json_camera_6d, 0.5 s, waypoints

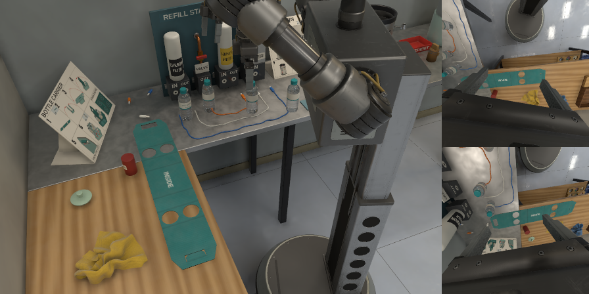R -40 -436 1552, -7 88 46, 45 44 -78, 110. L 85 -220 1206, 5 75 66, 0 66 -75, 110. Base. Camera 1144, -5 -75 -66
{"right": {"position": [-0.040, -0.436, 1.552], "rotation": [0.892, -0.150, 0.426, 0.446, 0.443, -0.778], "gripper": 0.110}, "left": {"position": [0.085, -0.220, 1.206], "rotation": [0.999, -0.035, -0.036, -0.003, 0.664, -0.748], "gripper": 0.110}, "base": [0.000, 0.000, 0.000]}

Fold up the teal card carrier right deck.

{"right": {"position": [-0.042, -0.353, 1.573], "rotation": [0.373, 0.030, 0.927, 0.875, 0.320, -0.362], "gripper": 0.110}, "left": {"position": [0.084, -0.220, 1.206], "rotation": [0.999, -0.035, -0.036, -0.004, 0.663, -0.748], "gripper": 0.110}, "base": [0.000, 0.000, 0.000]}
